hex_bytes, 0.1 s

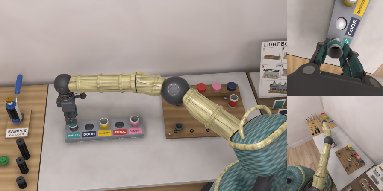R -345 1435 1134, 0 100 0, 9 0 -100, 39. Base. Camera 1551, 0 75 66, 100 0 0

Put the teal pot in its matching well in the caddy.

80880185C800800800B0F800800800
